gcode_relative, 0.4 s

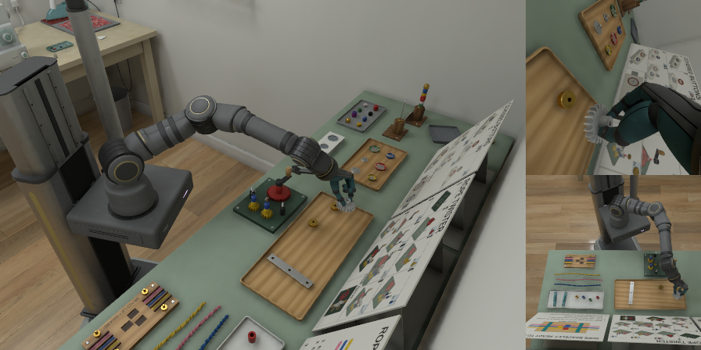R 685 91 74, 35 -30 -89, 65 76 1, 6, tips 12 26 104, 14 52 105, 5 37 53. Base. Camera 629 -724 826, -17 74 -65, 97 23 0

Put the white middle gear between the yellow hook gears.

G91 G1 X-84.3 Y-4.7 Z20.9 A0.3 B0.2 C-13.1 S0.0
